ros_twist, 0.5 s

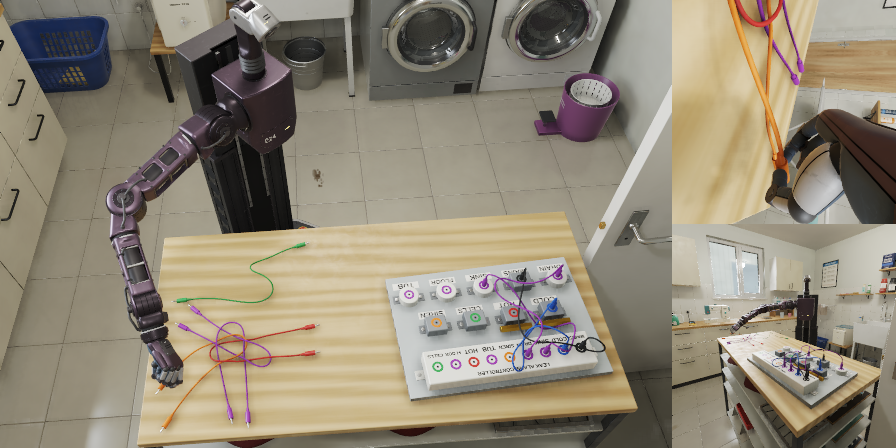R 456 -656 35, 25 -67 -70, 94 34 1, 2, tips 15 28 90, 16 48 91, 5 37 56, -8 34 51, -18 34 46. Base. Camera 1194 -721 1427, -46 40 -79, 68 74 -3

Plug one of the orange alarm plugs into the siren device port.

twist: {linear: {x: 0.001, y: 0.039, z: 0.212}, angular: {x: -0.08, y: -0.18, z: 0.07}}
gripper: {position: 0.000}
thumb: {thumb_x: -0.002, thumb_y: -0.002, thumb_z: 0.002}
index: {index_x: -0.001, index_y: 0.002, index_z: 0.001}
middle: {middle_x: 0.000, middle_y: 0.002, middle_z: -0.005}
ring: {ring_x: 0.000, ring_y: 0.002, ring_z: -0.004}
little: {little_x: -0.001, little_y: 0.002, little_z: -0.004}
cmd_vel: {linear: {x: 0.000, y: 0.000}, angular: {z: 0.000}}
